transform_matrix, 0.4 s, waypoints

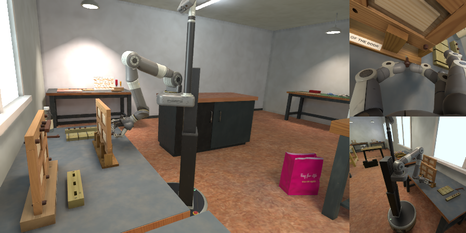R 474 207 84, 76 25 -60, 56 -71 42, 7, tips 0 -17 158, 30 95 176, 0 13 160, -30 96 176. Base. Camera -64 1630 567, 6 -97 -22, -100 -7 5
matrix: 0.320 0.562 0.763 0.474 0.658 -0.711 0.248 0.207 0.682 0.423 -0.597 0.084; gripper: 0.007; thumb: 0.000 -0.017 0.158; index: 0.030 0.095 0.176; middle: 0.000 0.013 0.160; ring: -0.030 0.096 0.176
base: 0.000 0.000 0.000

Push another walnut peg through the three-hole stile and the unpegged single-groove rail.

matrix: 0.015 0.489 0.872 0.380 0.623 -0.687 0.374 0.329 0.782 0.538 -0.315 0.083; gripper: 0.000; thumb: 0.000 -0.011 0.155; index: 0.030 0.095 0.177; middle: 0.000 0.003 0.155
